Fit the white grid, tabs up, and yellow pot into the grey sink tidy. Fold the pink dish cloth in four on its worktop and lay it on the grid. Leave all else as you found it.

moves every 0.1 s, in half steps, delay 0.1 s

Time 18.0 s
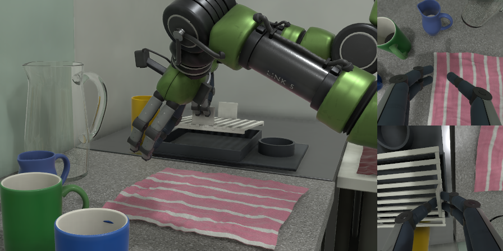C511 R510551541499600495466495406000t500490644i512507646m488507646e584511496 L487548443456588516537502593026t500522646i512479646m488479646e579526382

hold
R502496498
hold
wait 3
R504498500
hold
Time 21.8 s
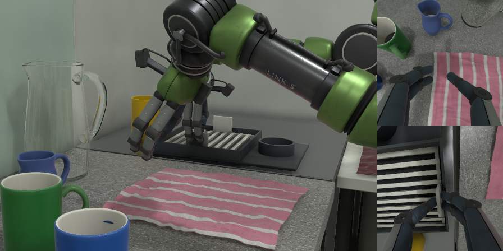C511 R508566539501600505467505406005t500487645i512509646m488509646e584512493 L487548443456588516537501593026t500522646i512479646m488479646e579526382

Rt500483500i500518500m500518500
Rt500477500i500524500m500524500
Rt500474500i500527500m500527500
Rt500473500i500528500m500528500
Rt500480500i500522500m500522500
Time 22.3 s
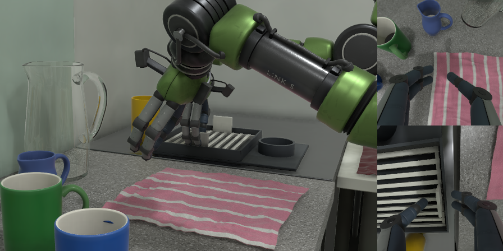C511 R508566539501600505467505406053t500463645i512533647m488534647e584512493 L487548443456588516537502593026t500522646i512479646m488479646e579526382

Rt500489500
hold
hold
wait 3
R502496498
R502488498
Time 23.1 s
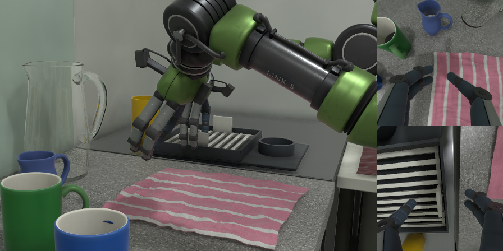C511 R508566539501600505467505406094t500444645i512555647m488555647e584512493 L487548443456588516537502593026t500522646i512479646m488479646e579526382

R502474498
R502452500
R502428500500500502500
R497416508497510512500
R490418517495524526500
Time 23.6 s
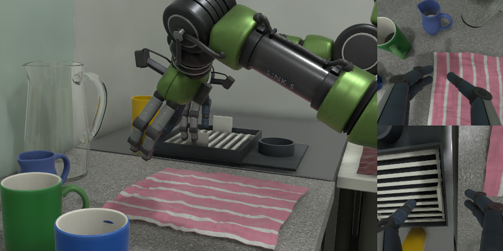C511 R508560539501600505467505406094t500444645i512555647m488555647e583512493 L487548443456588516537502593026t500522646i512479646m488479646e579526382

R483436528491540541500
R480458538490554553500
R477476542485562561500
R477486542483566563500
R480490540481568562500
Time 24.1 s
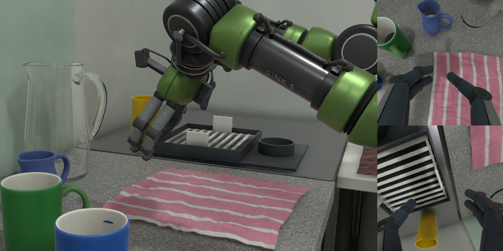C511 R503548544475597503444488418094t500444645i512555647m488555647e586512497 L487548443456588516537501593026t500522646i512479646m488479646e579526382

R480490538479570560500
R480490536475572560500
R482492534474572557500
R483494530470572555500
R483494528468572553500
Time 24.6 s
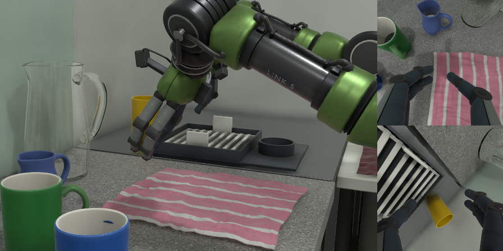C511 R498546552441580510426451455094t500444645i512555647m488555647e592515499 L487548443456588516537502593026t500522646i512479646m488479646e579526382

R483494528464574550500
R483494528461574548500
R481494526459574546500
R483496526457572544500
R483494524453572541500
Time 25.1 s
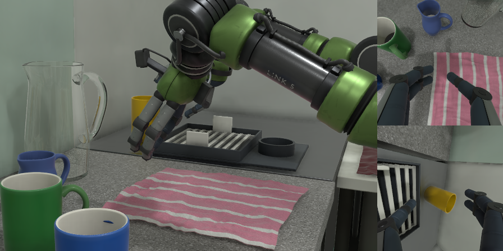C511 R493545558426561528438422507094t500444645i512555647m488555647e596517500 L487548443456588516537502593026t500522646i512479646m488479646e579526382

R483494524451572539500
R481494524448570537500
R481494524446570536500
R483492524444568534500
R483492524440568532500
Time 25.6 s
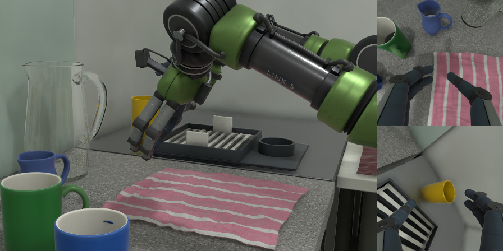C511 R489544564429553545476421556094t500444645i512555647m488555647e596517502 L487548443456588516537502593026t500522646i512479646m488479646e579526382

R483490522438568529500
R486492521437566527500
R486494521435564527500
R488494519435564525500
R488494517433562523500
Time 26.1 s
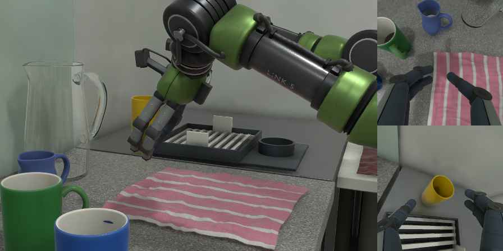C511 R486543569440561552523451584094t500444645i512555647m488555647e594514506 L487548443456588516537502593026t500522646i512479646m488479646e579526382

R491492513433558521500
R491492511440550518500
R495494508452538515500
R496494504469524511500
R500496500483512506500
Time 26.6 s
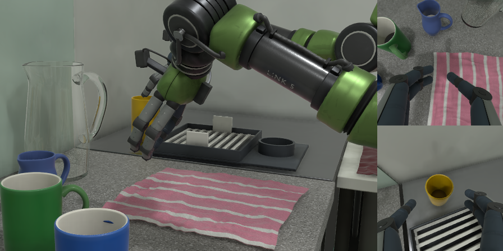C511 R484543572450574544559493580094t500444645i512555647m488555647e591511510 L487548443456588516537502593026t500522646i512479646m488479646e579526382

hold
R502498498
hold
hold
R496510504
R487522509
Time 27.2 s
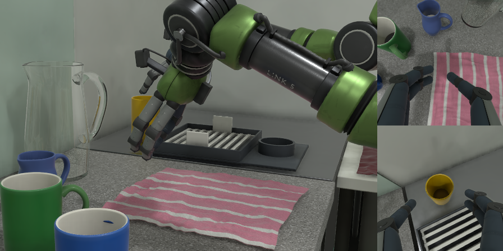C511 R484542572450576541563500578094t500444645i512555647m488555647e591511511 L487548443456588516537502593026t500522646i512479646m488479646e579526382

R478538516
R472548519500500500500
R469554523
R469554523
R474546519
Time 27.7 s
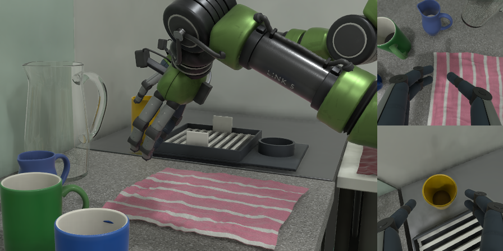C511 R479550576450576541563500578094t500444645i512555647m488555647e587507514 L487548443456588516537502593026t500522646i512479646m488479646e579526382

R478536516
R487522509
hold
hold
R502498498t500504500i500496500m500496500
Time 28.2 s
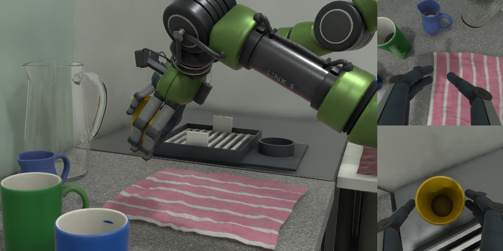C511 R475557579450576541563500578094t500444645i512555647m488555647e582501518 L487548443456588516537502593026t500522646i512479646m488479646e579526382

Rt500505500i500495500m500495500
Rt500505500
Rt500505500i500495500m500495500
Rt500505500i500495500m500495500
Rt500505500i500495500m500495500
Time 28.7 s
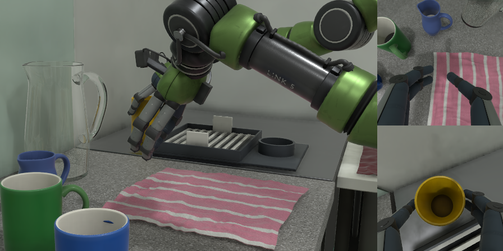C511 R475557579450576541563500577084t500449645i512550647m488550647e582501518 L487548443456588516537502593026t500522646i512479646m488479646e579526382

Rt500505500i500495500m500495500
Rt500505500i500495500m500495500
Rt500505500i500495500m500495500
Rt500501500i500495500m500495500
Rt500504500i500497500m500497500
Rt500511499i500493499m500493499
Rt500518498i500489499m500489499
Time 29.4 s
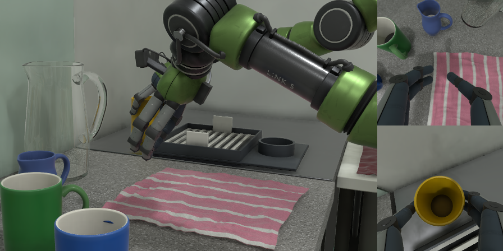C511 R475557579450576541563500577069t500456645i512543647m488543647e582501518 L487548443456588516537502593026t500522646i512479646m488479646e579526382

Rt500518498i500487499m500488499
R502494498t500519498i500486499m500486499
R502486498t500518497
R502472498i500485498
R502454498m500485498
R502438498
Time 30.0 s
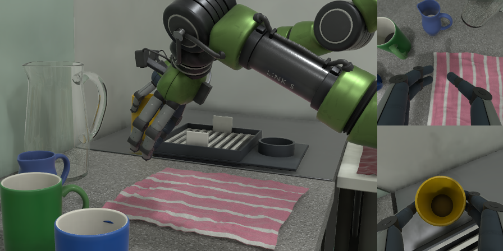C511 R475555579450576541563500577067t500458645i512543647m488543647e582501518 L487548443456588516537502593026t500522646i512479646m488479646e579526382

R502426496
R502424496
R502432496
R502446498
R502464498
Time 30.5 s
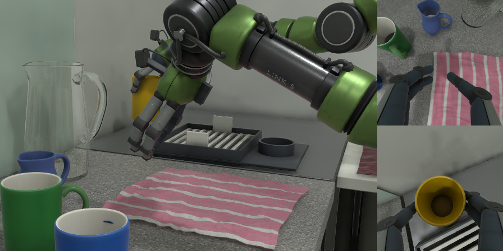C511 R475542579450576541563500577067t500458645i512543646m488543646e583502517 L487548443456588516537502593026t500522646i512479646m488479646e579526382

hold
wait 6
R500496496
hold
hold
R515498492
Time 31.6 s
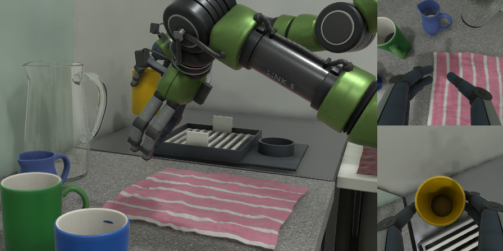C511 R475539579450576541563500577067t500458645i512543646m488543646e583501517 L487548443456588516537502593026t500522646i512479646m488479646e579526382

R532498485
R563498477
R590496468
R611496458500500498500
R624498453
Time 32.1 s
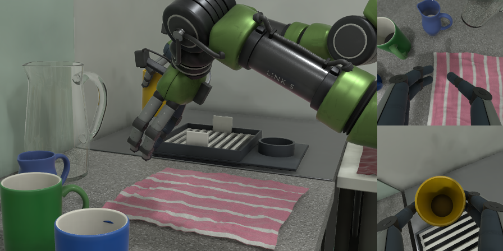C511 R484539576450576541563500578067t500458645i512543646m488543646e589508514 L487548443456588516537502593026t500522646i512479646m488479646e579526382

R628498452
R630498452
R630498452
R630498450
R630498450
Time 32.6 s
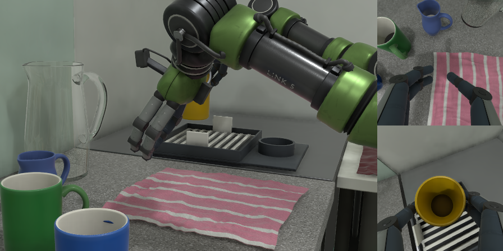C511 R509539567450577541563500578067t500458645i512543646m488543646e607521503 L487548443456588516537502593026t500522646i512479646m488479646e579526382

R630498450
R630498452
R630498452500502498500
R630502452
R626506451
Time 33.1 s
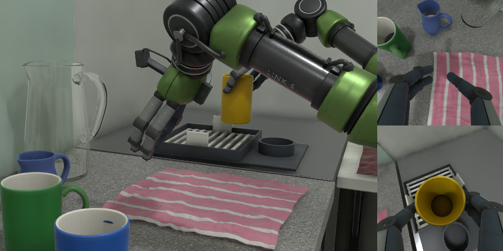C511 R535539557451577541563499577067t500458645i512543646m488543646e625528489 L487548443456588516537502593026t500522646i512479646m488479646e579526382

R611518458498500498500
R590528466
R567534475
R548532481
R529522489
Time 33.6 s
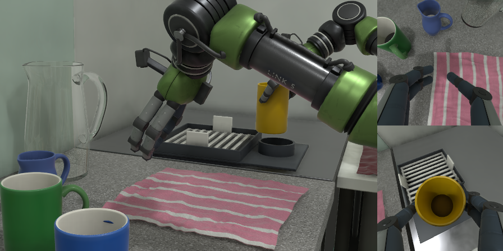C511 R554543550451577540563499577067t500458645i512542646m488543646e637529475 L487548443456588516537502593026t500522646i512479646m488479646e579526382

hold
hold
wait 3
R502498498
R502500498
R502504498502500500500
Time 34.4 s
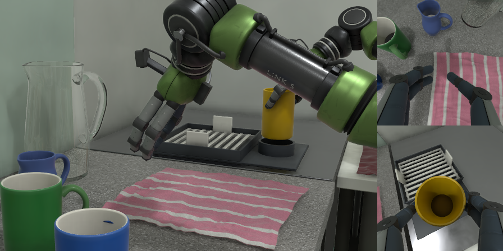C511 R556546549452578540564499577067t500458645i512542646m488543646e639529471 L487548443456588516537502593026t500522646i512479646m488479646e579526382

R504508498
R504510498
R504514498
R504516498
R502522498500498502500
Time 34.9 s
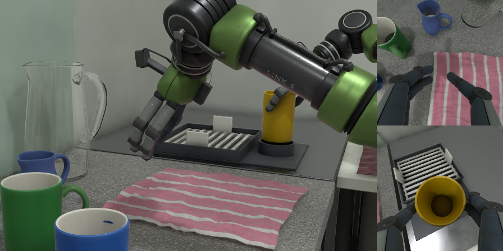C511 R557548549452577541564499577067t500458645i512542646m488543646e639529470 L487548443456588516537502593026t500522646i512479646m488479646e579526382

R502524498
R502526498
R502528498
R502528498
R502526498
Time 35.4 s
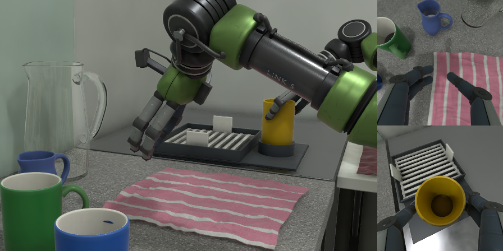C511 R557553549451577540563499578067t500458645i512542646m488543646e640529469 L487548443456588516537502593026t500522646i512479646m488479646e579526382

R502520498
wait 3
Rt500513498i500489499m500489499
Rt500504500i500496500m500496500
Rt500499500i500501500m500501500
Rt500498500i500502500m500502500
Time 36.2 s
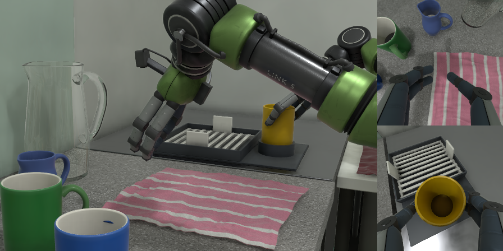C511 R557556549450577541563499578069t500457645i512543646m488543646e641529469 L487548443456588516537502593026t500522646i512479646m488479646e579526382

Rt500497500i500503500m500503500
Rt500496500i500504500m500504500
Rt500491500i500509500m500509500
Ri500506500m500506500
Ri500504500m500504500
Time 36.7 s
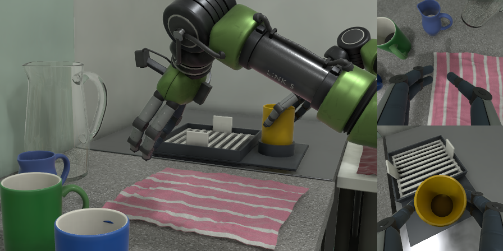C511 R557556549451577540563499578083t500450645i512550647m488550647e641529468 L487548443456588516537502593026t500522646i512479646m488479646e579526382

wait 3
Rt500500501
hold
R502494498
R507484495
R513470489
R524450481
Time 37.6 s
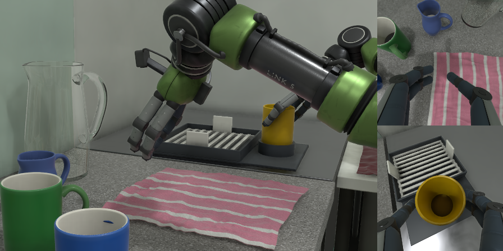C511 R557555549451577540563499578088t500447646i512552647m488552647e641529468 L487548443456588516537502593026t500522646i512479646m488479646e579526382

R529432473t500503500i500496500m500496500
R518424466502494498500t500511500i500488500m500488500
R498426460502488496500i500488500m500488500
R464442458504480496500t500511500i500488500m500488500
R436462459505474494500t500511500i500488500m500488500 L500500500
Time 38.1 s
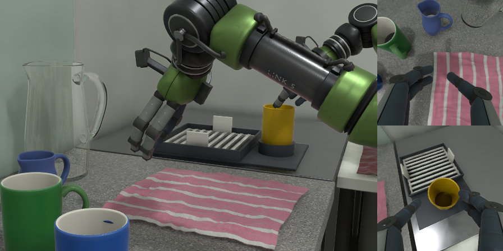C511 R560543543450577540560498580068t500456646i512542647m488542647e642528466 L487548443456588516537502593026t500522646i512479646m488479646e579526382

R418486457505470492500t500512500i500488500m500488500 L494508503498500496500
R413504452503468490500t500512500i500488500m500488500 L485518504497500490500
R415520446499470490500t500513500i500488500m500488500 L477528508494500483500
R420532443495472487500t500504499i500497500m500497500 L473534509492500479500
R422540445492474483500t500509497i500493498m500493498 L469536511492500477500
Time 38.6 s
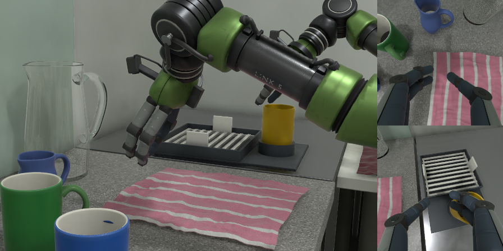C511 R544542534448579531543493590033t500474646i512525647m488525647e637529475 L485551444461591514537501593026t500522646i512479646m488479646e576525384

R419546449490478477500t500503499i500498499m500498499 L469538511490500477500
R416544457489482473500t500508498i500494499m500494499 L466540512490500477500
R412542460487488468500t500500501i500499501m500499501 L466542512491500475500
R408536462486492466500t500502500i500498500m500498500 L466542512493500475500
R406530458486496466500t500497502i500502501m500502501 L465540510493500475500
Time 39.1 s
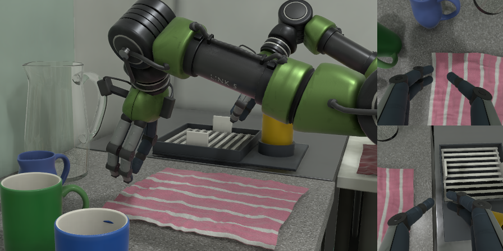C511 R527551525459589519530494595023t500480644i512520646m488520646e625528484 L478559447477597508538501593026t500522646i512479646m488479646e563520389

R404526455484500466500t500498501i500501501m500501501 L465540510492498477500
R406524454483504468500 L467540510490498477500
R406524454483506470500 L468540513490500477500
R407524452483508472500 L471540511492500479500
R406524454485510472500 L477538508494500483500
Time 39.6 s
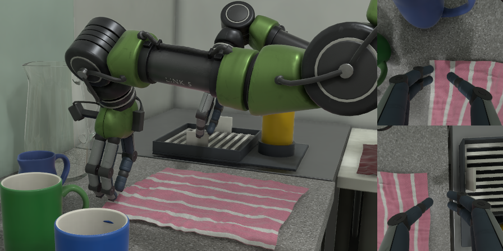C511 R508557516481598509530497595026t500478645i512521647m488521647e603522492 L471568449494600502537500593026t500522646i512479646m488479646e549511395

R408524454487510472500 L487536505497500490500
R422518459488510477500 L496530502
R441512465492510481500 L500526500
R466506476 L502516498500500500500
hold
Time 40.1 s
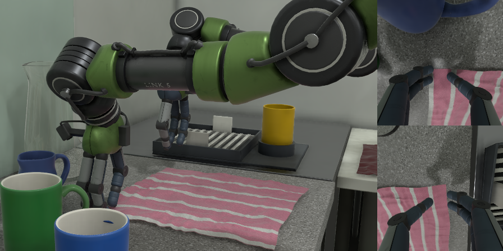C511 R493562508499600501536499593026t500478645i512521647m488521647e583511495 L469575450500600500537500593026t500522646i512479646m488479646e541504398

hold
Lt500501500
hold
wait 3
R502500502 L504504498
hold
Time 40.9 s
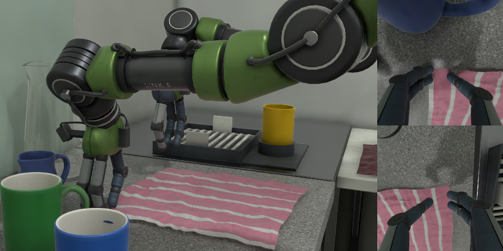C511 R491562507500600501537500593026t500478645i512521647m488521647e580509495 L469575450500600500537500593026t500522645i512479646m488479646e540503398

Lt500501501m500499501
hold
Lt500502501
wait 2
R502510498500498500500
R502522498 L504504498
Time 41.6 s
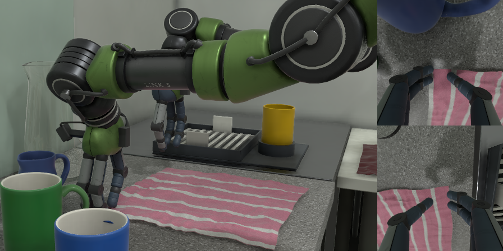C511 R491562508500600501537500593026t500478645i512521647m488521647e580509495 L469575450500600500537500593026t500522646i512479646m488479647e540503399

R502540498500496500500 L504502498
R504550498500494500500
R504552498
R504546500 Lt500502500
R502538500500498500500
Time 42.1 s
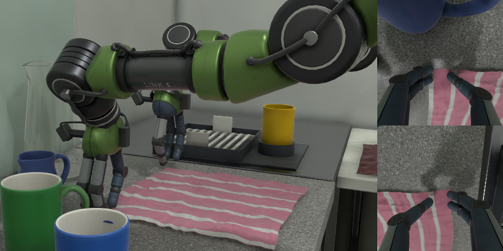C511 R492570508500600501534500594026t500478645i512521647m488521647e580509496 L469575450500600500537500593026t500522646i512479646m488479647e540503399

R502532500t500504500i500495500m500495500 Lt500496500i500504500m500504500
R500520496t500505500i500494500m500494500 L506502501m500505500
R499510492t500505500i500494500m500494500 L506502505t500495500i500505500m500505500
R499506490t500505500i500494500m500494500 L507502507t500495500i500505500m500505500
R499506488t500505500i500494500m500494500 L507502509t500495500i500505500m500505500
